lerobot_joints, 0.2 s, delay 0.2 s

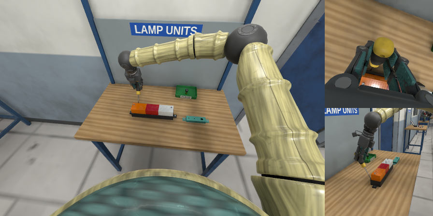R joints 108 2 71 88 -94 -70 -93, 777 239 163, 38 0 -92, 0 -100 0, 33. Torso joints 668. Camera 130 8 656, 68 7 -73, 10 -99 0
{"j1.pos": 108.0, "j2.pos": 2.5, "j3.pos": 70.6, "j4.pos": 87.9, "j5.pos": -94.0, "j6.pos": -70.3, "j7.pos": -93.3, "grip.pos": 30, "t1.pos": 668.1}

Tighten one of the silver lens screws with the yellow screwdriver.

{"j1.pos": 107.0, "j2.pos": 3.3, "j3.pos": 75.3, "j4.pos": 86.3, "j5.pos": -79.6, "j6.pos": -76.9, "j7.pos": -99.6, "grip.pos": 26, "t1.pos": 668.1}
